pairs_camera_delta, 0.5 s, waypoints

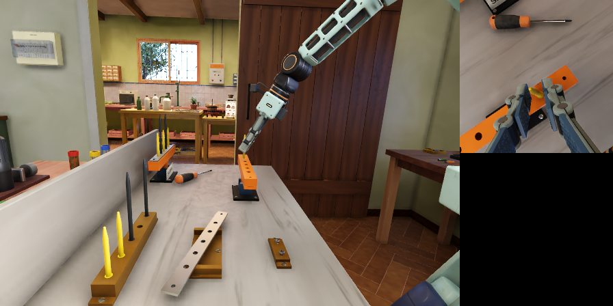R 53 -26 808, -50 80 33, 32 -19 93, 19. Base. Camera 293, 3 -97 -22

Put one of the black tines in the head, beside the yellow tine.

position x=+31 y=-22 z=-53 rotation rx=+0.1 ry=-1.2 rz=-0.3 grip=+3 | base forward=+0 left=+0 turn_left=+0.0
